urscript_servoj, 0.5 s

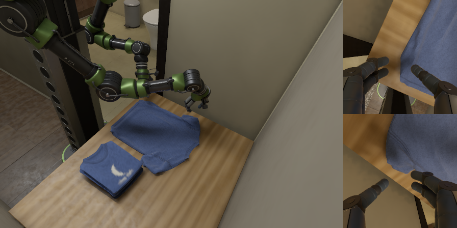R joints -33 34 71 21 -69 166, 582 179 123, -15 13 -98, -64 -77 0, 40, tips 0 -29 145, 12 28 146, -12 28 147. L joints -1 -39 141 33 -74 103, 302 176 83, 27 10 -96, 34 -94 0, 40, tips 0 29 146, 12 -28 147, -12 -28 147. Torso joints 637. Base. Camera 823 -590 903, -29 62 -73, 85 51 9
servoj([-0.5753, 0.5950, 1.2394, 0.3631, -1.2040, 2.8976]) # right
rq_move(175) # right
set_thumb([0.000, -0.029, 0.145]) # right
set_index([0.012, 0.028, 0.146]) # right
set_middle([-0.012, 0.028, 0.147]) # right
servoj([-0.0099, -0.6839, 2.4587, 0.5766, -1.2877, 1.7989]) # left
rq_move(175) # left
set_thumb([0.000, 0.029, 0.146]) # left
set_index([0.012, -0.028, 0.147]) # left
set_middle([-0.012, -0.028, 0.147]) # left
set_torso([0.637])
set_base([0.000, 0.000, 0.0000])

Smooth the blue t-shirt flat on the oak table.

servoj([-0.5967, 0.6475, 1.0296, 0.3165, -1.0273, 2.9356]) # right
rq_move(174) # right
set_thumb([0.000, -0.030, 0.145]) # right
set_index([0.012, 0.028, 0.147]) # right
servoj([-0.1071, -0.6458, 2.3847, 0.4726, -1.2336, 1.9943]) # left
rq_move(174) # left
set_base([0.000, 0.000, -0.0001])
